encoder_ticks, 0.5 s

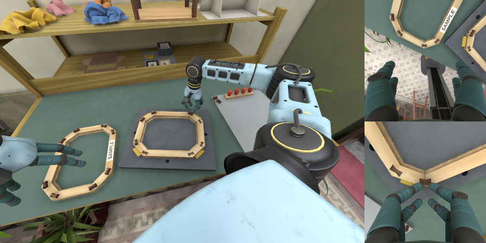R joints 72 75 -80 100 84 -83 -1, 455 -389 938, 0 1 -100, 90 44 1, 12, tips 19 -13 131, 19 15 131, -19 13 131, -19 -14 131. L joints 105 49 -86 120 -74 98 -18, 384 146 1105, 0 0 -100, 0 -100 0, 112, tips 19 66 131, 19 -66 131, -19 -66 131, -19 66 131. Torso joints 734. Base. Head -39 52. Camera 112 -48 1427, 48 -39 -79, -62 -78 0
2869,2897,1138,3185,3007,1100,2038,12,19,-13,131,19,15,131,-19,13,131,-19,-14,131,3238,2604,1072,3410,1205,3166,1848,112,19,66,131,19,-66,131,-19,-66,131,-19,66,131,734,0,0,2048,1609,2636

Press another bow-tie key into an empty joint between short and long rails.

2869,2894,1137,3185,3002,1098,2031,0,19,-7,130,19,8,129,-19,6,129,-19,-7,129,3238,2604,1072,3410,1205,3166,1848,112,19,66,131,19,-66,131,-19,-66,131,-19,66,131,734,0,0,2048,1609,2636
